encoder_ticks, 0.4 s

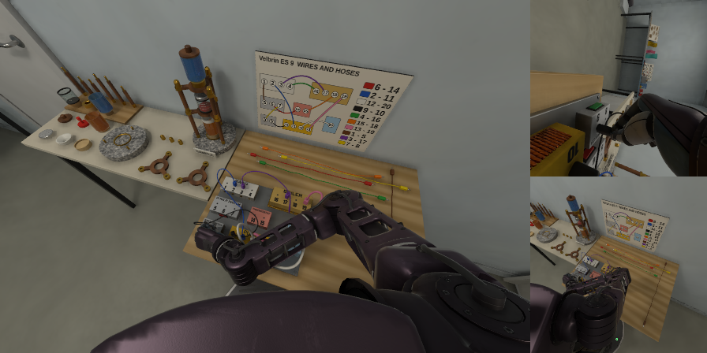R joints 45 13 -110 118 -22 -71 17, 316 135 72, 77 1 -63, 0 100 1, 0, tips 9 36 104, 14 45 106, 6 38 53, -8 35 48, -18 34 43. Torso joints 718. Base. Head -5 57. Camera 118 -7 646, 54 -4 -84, -8 -100 0
2555,2201,793,3390,1801,1237,2244,0,9,36,104,14,45,106,6,38,53,-8,35,48,-18,34,43,718,0,0,2048,1993,2699

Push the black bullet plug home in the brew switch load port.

2561,2198,800,3398,1821,1228,2235,0,13,37,102,15,42,103,6,36,58,-9,34,52,-17,33,47,718,0,0,2048,1992,2699
